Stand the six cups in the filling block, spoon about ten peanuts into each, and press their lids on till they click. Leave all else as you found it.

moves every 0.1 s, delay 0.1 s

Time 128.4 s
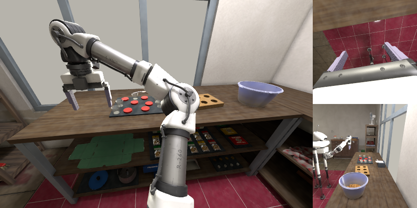C529 R438552340500600500598500519110e517535321 E489529

hold
R500499500
R500496500e500496500
R500492500e500492500
R500488500e500488500
R500485500e500485500
R500481500e500481500
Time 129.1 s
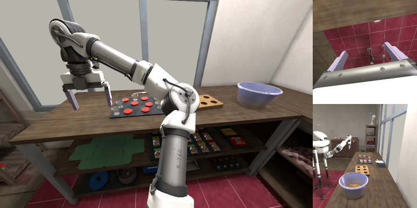C529 R438551340500600500598500519110e517535321 E489529

R500478500e499478500
R500475500e499477499
R500476500e499478499
R500478499e499479500
R500479500e500479500
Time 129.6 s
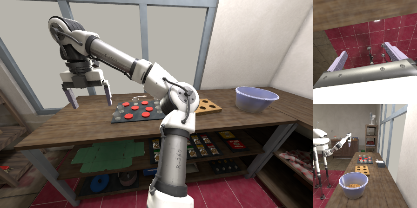C529 R439550340500600500598500519110e516535321 E489529

R500479500e500479500
R500480500e500480500
R500480500e500480500
R500480500e500480500
R500481500e500480500
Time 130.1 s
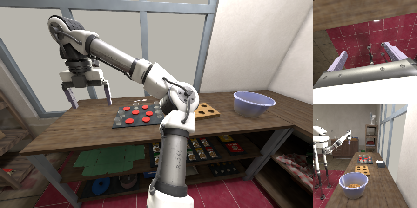C529 R438550340500600500598500519110e516534321 E489529

R500481500e500481500
R500481500e500481500
R500480500e500480500
R500480500e500480500
R500480500e500480500
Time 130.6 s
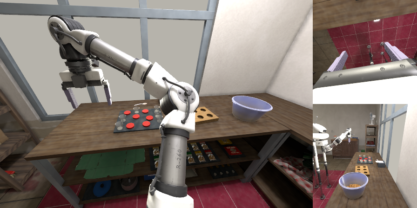C529 R438550340500600500598500519110e516534321 E489529

R500480500e500480500
R500480500e500480500
R500480500e500480500
R500481500e500480500
R500481500e500480501
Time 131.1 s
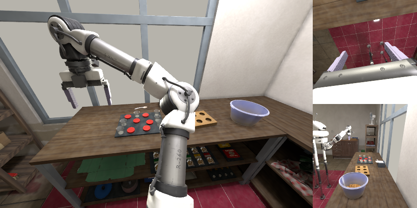C529 R438550340500600500598500519110e516534321 E489529

R500479500e500479501
R500477500e500478500
R500479500e500479500
R500480500e500479500
R500480500e500479500
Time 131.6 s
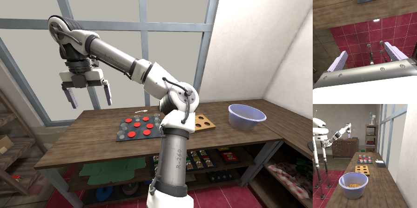C529 R438550340500600500598500519110e516535321 E489529

R500479500e500479500
R500479500e500479500
R500479500e500479500
R500480500e500479500
R500480500e500479500
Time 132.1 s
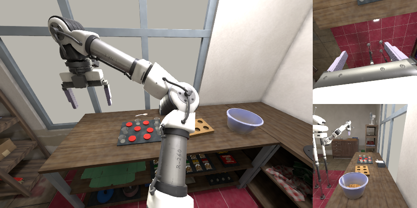C529 R438550340500600500598500519110e516534321 E489529

R500479500e500479500
R500479500e500479500
R500482500e501480501
R500486500e502482501
R500489500e501487501
